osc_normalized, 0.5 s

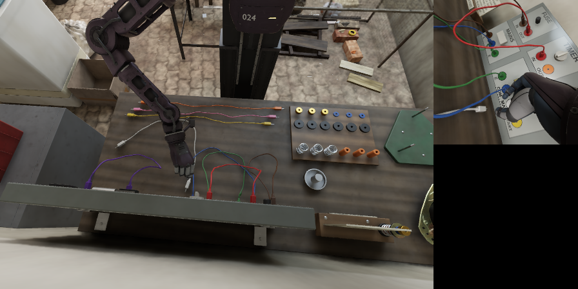R 507 -199 74, 53 -10 -84, 69 62 37, 10, tips 13 23 104, 13 56 105, 5 36 62, -8 34 55, -18 33 50. Base. Camera 651 -64 739, -36 -6 -93, -9 100 -3

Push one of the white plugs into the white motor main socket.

[0.024, 0.020, -0.088, -0.559, -0.166, 0.568, 0.74, 0.000, 0.000, 0.000, 0.000, 0.000, 0.000, 0.000, 0.000, 0.000, 0.000, 0.000, 0.000, 0.000, 0.000, 0.000, 0.000, 0.000, 0.000]
